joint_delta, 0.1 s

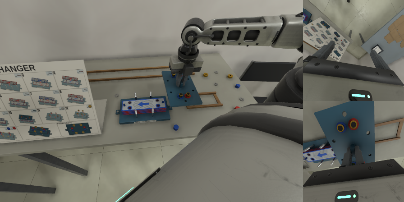R joints 81 85 -92 118 -96 81 63, 344 -377 952, -1 0 -100, -49 -87 0, 12. L joints -21 141 39 63 132 -113 10, 411 367 1353, 0 0 -100, 0 100 0, 110. Torso joints 463. Base. Head -36 52. Camera 101 -45 1329, 50 -36 -79, -59 -81 0

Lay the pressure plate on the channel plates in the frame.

R571431431490505493349488 L501498499502500501500500 B500500500
